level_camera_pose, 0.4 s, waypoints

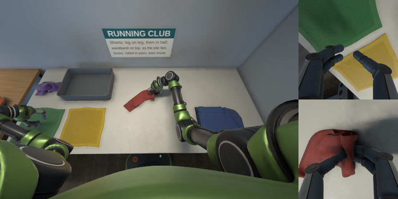R 34 797 493, -21 98 1, 98 21 -5, 10, tips 0 -11 140, 12 16 143, -12 15 143. L -671 691 235, 0 100 0, 61 0 79, 20, tips 0 19 145, 12 -18 147, -12 -18 147. Base. Camera 1619, 0 88 48, 100 0 0
R508699373479598501598521495010t500500500i500500500m500500500 L332673309500600500561500579020t500500500i500500500m500500500 B500500500

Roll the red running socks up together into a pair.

R509699373479598501598521495010t500497504i500500502m500500502 Li500501500
